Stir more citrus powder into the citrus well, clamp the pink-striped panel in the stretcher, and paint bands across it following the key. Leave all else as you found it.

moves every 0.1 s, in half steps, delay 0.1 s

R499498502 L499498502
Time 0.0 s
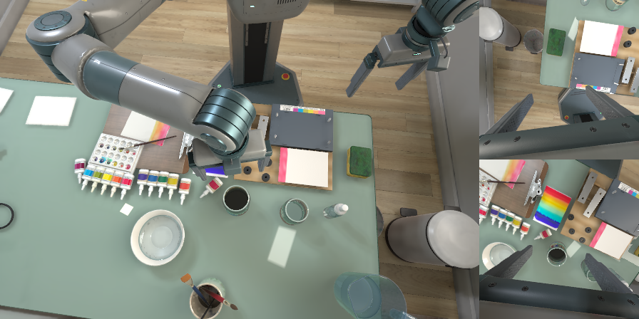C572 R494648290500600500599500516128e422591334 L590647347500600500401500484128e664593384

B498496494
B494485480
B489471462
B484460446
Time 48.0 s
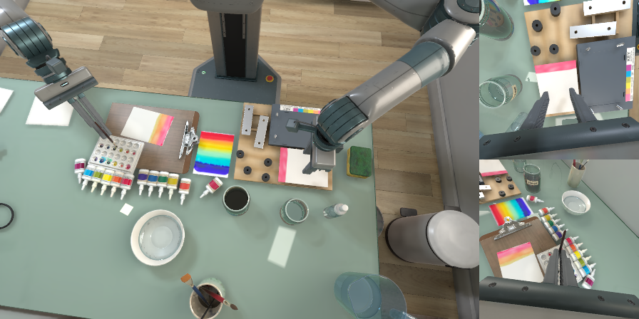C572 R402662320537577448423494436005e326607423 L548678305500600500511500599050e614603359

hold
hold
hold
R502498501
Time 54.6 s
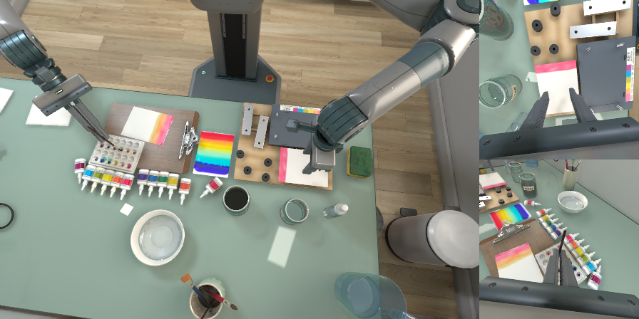C572 R400668320542573447422500438005e325611427 L548678305500600500511500599050e614604359

R510498498
R512498505
R507498511
R503498513
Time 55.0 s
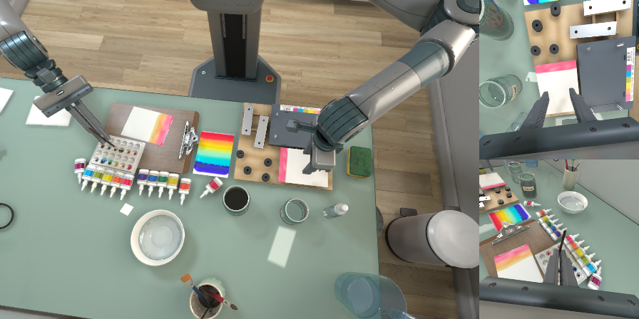C572 R401668319542573446422500438005e325610426 L548678305500600500511500599050e614604359

hold
R499498507
hold
hold
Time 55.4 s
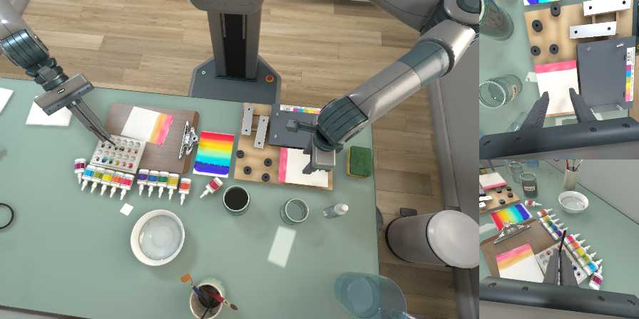C572 R401668321542573446422500438005e325611427 L548678305500600500511500599050e614604359

hold
hold
hold
R497498500
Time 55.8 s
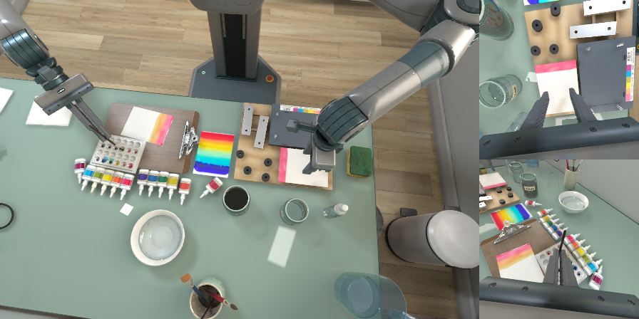C572 R401668321542573446422500438005e325611427 L548678305500600500511500599050e614604359

R493498499
R493498496
R495498493
R501498493
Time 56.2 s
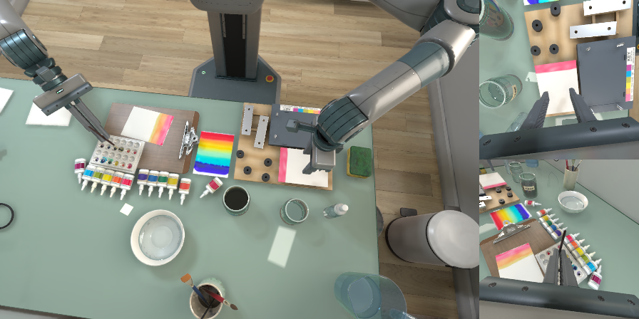C572 R400668320542573447422500438005e325611427 L548678305500600500511500599050e614604359

R506498492
R510498498
R510498503
R507498511
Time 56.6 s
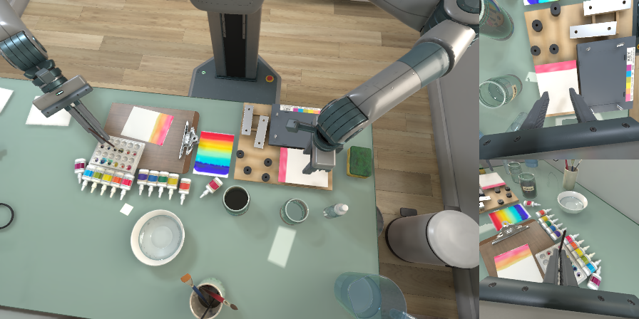C572 R401668319542573446422500438005e325611426 L548678305500600500511500599050e614604359

R503498513
R497498510
R491498505
R491498498
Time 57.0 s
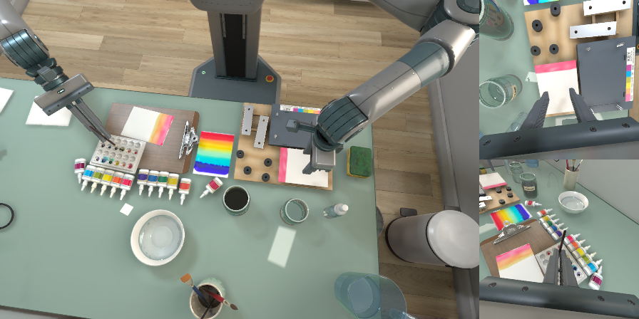C572 R401668320542573446422500438005e325611427 L548678305500600500511500599050e614604359

R494498495
R501498493
R508498494
R510498498
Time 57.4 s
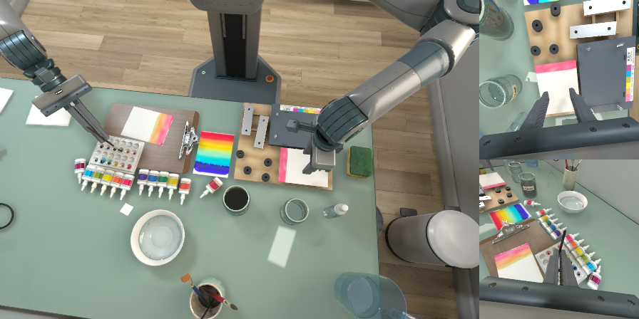C572 R400668320542573447422500438005e325611427 L548678305500600500511500599050e614604359

R510498503
R508498509
R503498513
R497498510
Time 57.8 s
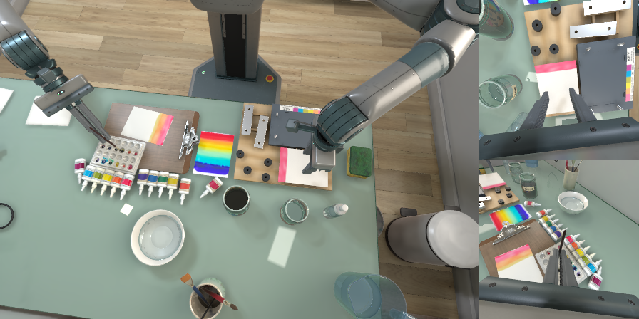C572 R401668320542573446422500438005e325611426 L548678305500600500511500599050e614604359

R491498505
R491498498
R492498494
R501498493
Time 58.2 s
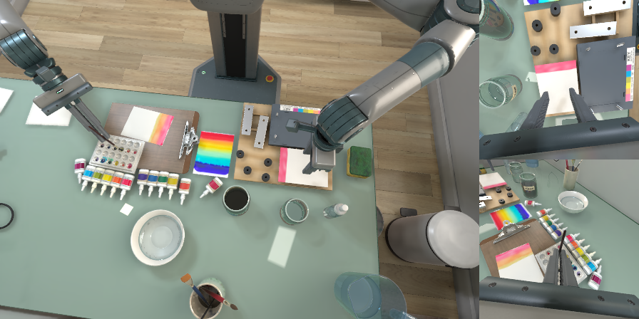C572 R400668320542573447422500438005e325611427 L548678305500600500511500599050e614604359

R506498492
R511498499
R510498503
R507498511
